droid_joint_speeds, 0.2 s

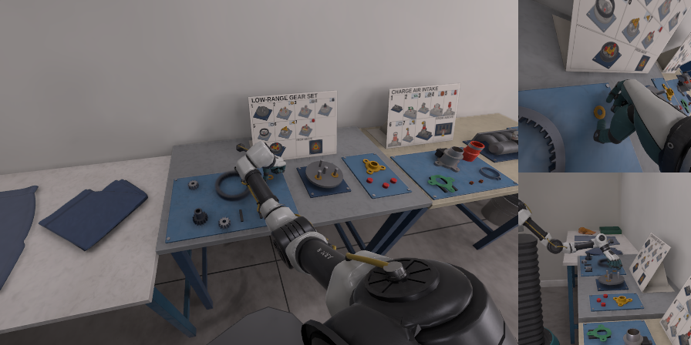R joints 36 13 59 -22 -77 62, 573 -440 12, 0 0 -100, 40 -92 0, 24, tips 17 20 106, 16 74 108, 6 44 74, -10 40 66, -21 39 59. Torso joints 401. Base. Head -33 43. Camera 67 -49 640, 60 -40 -69, -54 -84 0

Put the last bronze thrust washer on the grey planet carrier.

[0.01, -0.02, -0.13, -0.03, 0.11, 0.05, 0.75, 0.000, 0.000, 0.000, 0.000, 0.000, 0.000, 0.000, 0.000, 0.000, 0.000, 0.000, 0.000, 0.000, 0.000, 0.000, 0.000, 0.000, 0.000, 0.00, 0.00, 0.00]
